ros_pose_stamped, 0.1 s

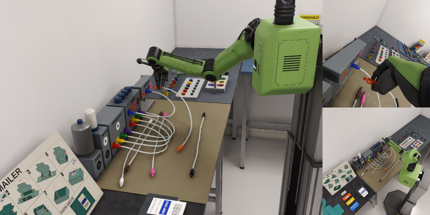R 473 -544 1030, 5 3 -100, -39 -92 -4, 8, tips 14 34 124, 25 57 126, 7 57 125, -10 42 56. Base. Camera 479 1152 1720, 0 -90 -43, -100 3 -6
pose: {position: {x: 0.4734, y: -0.5437, z: 1.0301}, orientation: {x: -0.979, y: 0.201, z: -0.022, w: 0.018}}
gripper: {position: 0.0076}
thumb: {thumb_x: 0.0143, thumb_y: 0.0341, thumb_z: 0.1245}
index: {index_x: 0.0250, index_y: 0.0569, index_z: 0.1257}
middle: {middle_x: 0.0067, middle_y: 0.0565, middle_z: 0.1251}
ring: {ring_x: -0.0100, ring_y: 0.0422, ring_z: 0.0561}
base: {forward: 0.0000, left: 0.0000, turn_left: 0.000}

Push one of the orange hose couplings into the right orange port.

pose: {position: {x: 0.4730, y: -0.5436, z: 1.0310}, orientation: {x: -0.979, y: 0.201, z: -0.022, w: 0.019}}
gripper: {position: 0.0000}
thumb: {thumb_x: 0.0174, thumb_y: 0.0593, thumb_z: 0.1145}
index: {index_x: 0.0210, index_y: 0.0442, index_z: 0.1202}
middle: {middle_x: 0.0056, middle_y: 0.0453, middle_z: 0.1196}
ring: {ring_x: -0.0099, ring_y: 0.0422, ring_z: 0.0560}
